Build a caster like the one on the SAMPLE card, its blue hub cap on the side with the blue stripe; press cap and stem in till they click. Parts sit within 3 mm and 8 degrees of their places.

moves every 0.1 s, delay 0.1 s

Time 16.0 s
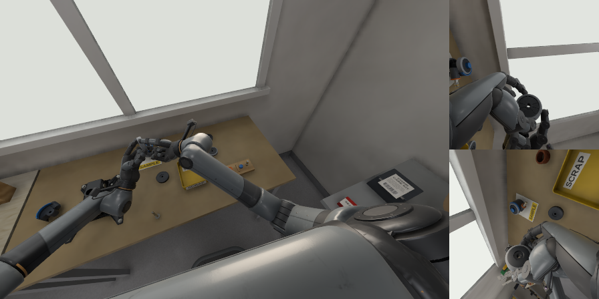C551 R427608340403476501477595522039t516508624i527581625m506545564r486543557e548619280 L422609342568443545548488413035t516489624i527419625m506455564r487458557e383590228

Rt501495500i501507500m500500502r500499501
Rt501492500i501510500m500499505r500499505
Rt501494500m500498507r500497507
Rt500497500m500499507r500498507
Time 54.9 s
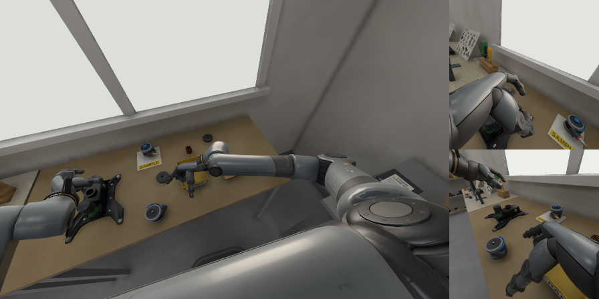C551 R457643316467575443416504555070t517487622i529605624m506544575r487540567e578594305 L384617316509569572598505483021t517478607i527425611m506456575r487460566e403601188

R510499504500504500500 L506503508498502500500t500499500i499507497m500500498r500500499e457448518
R511499505500504501500 L507502509498502500500t500501500i500501500m500500501r500499500e474468519
R511499504500504501500 L508501509t500497499i500503499m500500499r500499499e484482518
R512499504500504500500 L508501509499502501500t500500501i500500501m500500501r500500501e489488515
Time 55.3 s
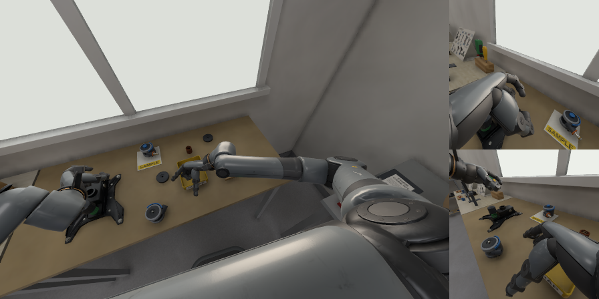C551 R461642318463575446420504560070t517487622i529605624m506544575r487540567e584594302 L387618320510571570598505481019t517478607i526429608m506456574r487460566e383579195

R511499504500504500500 L507502509499502501500t500499500i500503500e492493515
R513499505500505501500 L509502511498502501500t500495499i499506499m500500498r500500498e492495518
R525499510500511502500 L521504520496504501500t499500500i500499500m500500501r500500501e488493534
R539497516500516502500 L535506528495507503500t500501500m500500501r500500501e487493548
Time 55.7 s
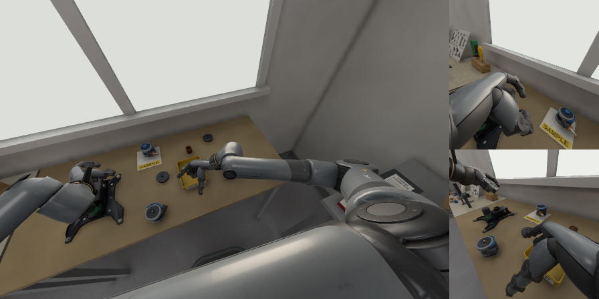C551 R467642320458575449425503566070t517487622i529605624m506544575r487540567e589593299 L391619325511572568597506478014t517475607i526433608m506456574r487460565e379575202

R547497518500518502500 L544508526494509504500i500496501e489491553
R548497518501519502500 L549508519494509504500e492490551
R547498517501519502500 L551508511494509503500e498493549
R546497517500518502500 L552508506494509503500e501494547
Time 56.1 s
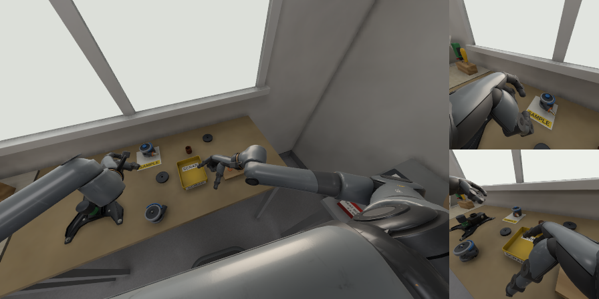C551 R486640328443574463446501584070t517487622i529605624m506544575r487540567e604591285 L410623334515578560593509465018t517477607i526430609m506456575r487460567e374572223

R545497517500518502500 L552509502493509503500e505497546
R545498517501519503500 L552509500493509503500e509501544
R546498517501519503500 L553509497494508503500e511503542
R546498517500519502500 L552509493494508503500e515505541
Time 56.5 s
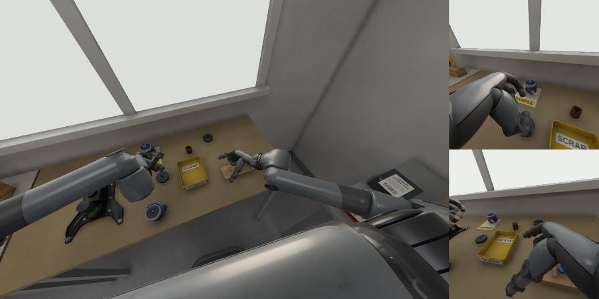C551 R506639336433571481471498596070t517487622i529605624m506544575r487540567e613588268 L433627335518584551588510453018t517477607i526430609m506456575r487460567e377571243

R546498517500519502500 L551508489494508503500e518507538
R545498517500519502500 L550508487494508503500e521509536
R545498517501519502500 L551508488494508503500e524509537
R545499517501520502500 L551510491494508503500e529503542
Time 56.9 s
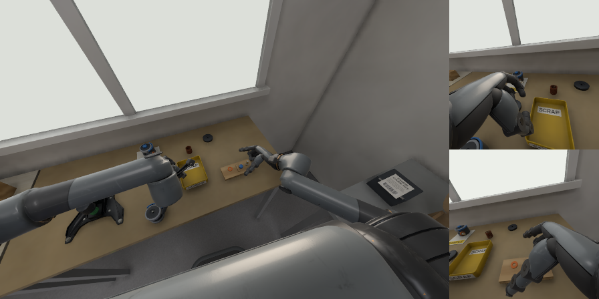C551 R525637344428569501499498600070t517487622i529605624m506544575r487540567e615589251 L455631330519589541581510442018t517477607i526430609m506456575r487460567e384574260

R546499517500520502500 L550510500494508503500e535492548
R545499518500519503500 L549510510494508503500e541484550
R545499518501519503500 L549511518493509503500e545479547
R545499517501519502500 L547512522493509504500e547480540
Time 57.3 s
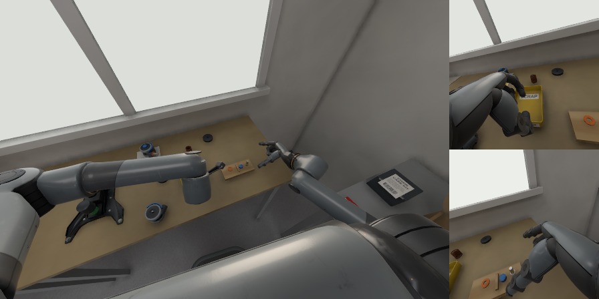C551 R545637352429566522527498596070t517487622i529605624m506544575r487540567e611594238 L477636331519593531573508432018t517477607i526430609m506456575r487460567e400572280

R544497517500520502500 L546511523494509504500e547490530
R543497517500520502500 L547511522494509503500e544501520
R543497517501519502500 L546512523494509503500e543509513
R543498517501519502500 L546513523494509503500
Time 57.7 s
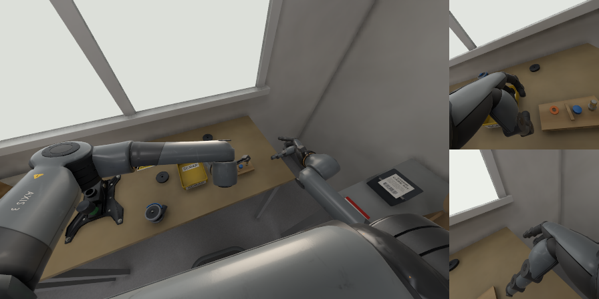C551 R565635360436564542554498584070t517487622i529605624m506544575r487540567e603601232 L498641340516597519563505422018t517477607i526430609m506456575r487460567e420568293

R542498517501519502500 L544516522494508503500
R540498516500518502500 L540516521495508503500
R532498513500514502500 L530516516496506502500
R521498509500510501500 L518514509497504501500
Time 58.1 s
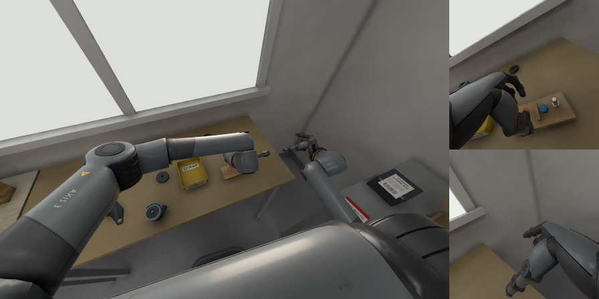C551 R583635367447562558574500567070t517487622i529605624m506544575r487540567e594609232 L516648348513599509553501415018t517477607i526430609m506456575r487460567e440571296

R510498505 L507508504
R502499502501502500500 L501502501500501499500
R499499500
hold
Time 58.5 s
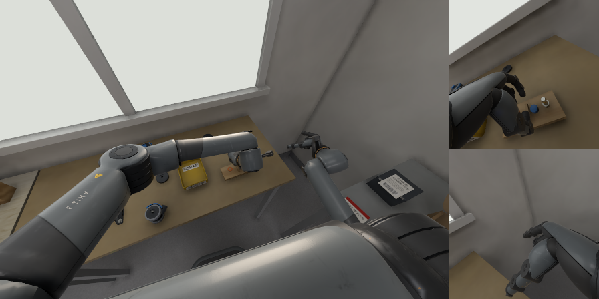C551 R587634369451561562578500562070t517487622i529605624m506544575r487540567e591612235 L519651350513599506550499414018t517477607i526430609m506456575r487460567e447573296

L500501500
R500500500 L500506501t500498500i500503499m500500499r500500499
L501513502t500499500i500502500m500501500
L502519502t500497500i500503499m500500499
